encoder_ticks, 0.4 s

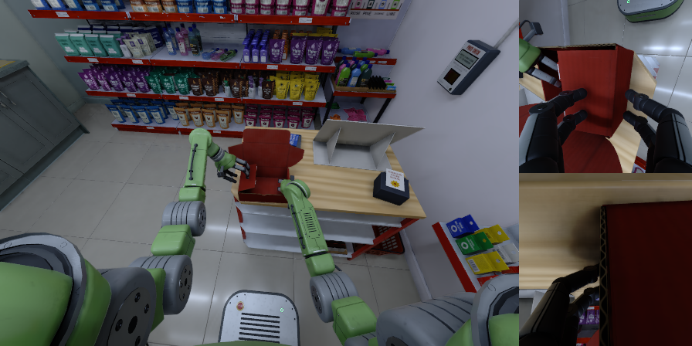R joints -15 -11 40 67 7 -67 -55, 626 -96 886, 66 1 -75, -1 100 1, 3, tips 19 -5 144, 18 14 143, -18 15 143, -18 -4 144. L joints 7 21 37 42 77 -126 -45, 611 132 954, 2 -53 -85, -3 85 -53, 54, tips 18 36 146, 18 -35 146, -18 -36 147, -18 36 146. Torso joints 782. Base. Head 5 52. Camera 109 6 1622, 62 5 -79, 8 -100 0
1881,1927,2505,2815,2131,1290,1425,3,19,-5,144,18,14,143,-18,15,143,-18,-4,144,2131,2285,2469,2526,2922,615,1536,54,18,36,146,18,-35,146,-18,-36,147,-18,36,146,782,0,0,2048,2099,2635

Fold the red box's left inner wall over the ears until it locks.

1878,1926,2500,2816,2118,1305,1430,0,19,14,132,18,-11,130,-18,-11,130,-18,23,125,2032,2292,2445,2553,2683,637,1579,56,18,36,146,18,-36,147,-18,-36,147,-18,36,147,782,0,0,2048,2099,2635
